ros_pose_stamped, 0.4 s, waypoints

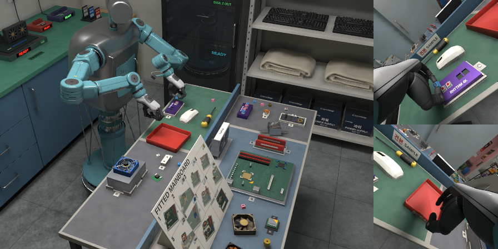R 455 -276 928, 1 0 -100, 99 -11 1, 14, tips 17 27 106, 17 67 108, 7 43 74. L 453 6 892, 0 0 -100, -100 -2 0, 5, tips 17 -32 107, 18 -59 108, 6 -45 63. Base. Camera 1198 -1621 1987, -32 75 -58, 92 40 1
right_pose: {position: {x: 0.4545, y: -0.2765, z: 0.9281}, orientation: {x: 0.744, y: 0.669, z: 0.002, w: 0.002}}
right_gripper: {position: 0.0136}
right_thumb: {thumb_x: 0.0173, thumb_y: 0.0266, thumb_z: 0.1062}
right_index: {index_x: 0.0172, index_y: 0.0670, index_z: 0.1077}
right_middle: {middle_x: 0.0065, middle_y: 0.0434, middle_z: 0.0741}
left_pose: {position: {x: 0.4532, y: 0.0055, z: 0.8925}, orientation: {x: 0.715, y: -0.699, z: 0.000, w: 0.001}}
left_gripper: {position: 0.0054}
left_thumb: {thumb_x: 0.0173, thumb_y: -0.0317, thumb_z: 0.1073}
left_index: {index_x: 0.0181, index_y: -0.0593, index_z: 0.1082}
left_middle: {middle_x: 0.0061, middle_y: -0.0448, middle_z: 0.0626}
base: {forward: 0.0000, left: 0.0000, turn_left: 0.000}

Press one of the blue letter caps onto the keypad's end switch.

right_pose: {position: {x: 0.4546, y: -0.2763, z: 0.9281}, orientation: {x: 0.744, y: 0.669, z: 0.002, w: 0.002}}
right_gripper: {position: 0.0139}
right_thumb: {thumb_x: 0.0174, thumb_y: 0.0265, thumb_z: 0.1062}
right_index: {index_x: 0.0174, index_y: 0.0667, index_z: 0.1076}
right_middle: {middle_x: 0.0065, middle_y: 0.0438, middle_z: 0.0739}
left_pose: {position: {x: 0.4534, y: 0.0047, z: 0.8791}, orientation: {x: 0.712, y: -0.702, z: 0.000, w: 0.001}}
left_gripper: {position: 0.0000}
left_thumb: {thumb_x: 0.0172, thumb_y: -0.0371, thumb_z: 0.1046}
left_index: {index_x: 0.0196, index_y: -0.0527, index_z: 0.1050}
left_middle: {middle_x: 0.0061, middle_y: -0.0448, middle_z: 0.0625}
base: {forward: 0.0000, left: 0.0001, turn_left: 0.000}
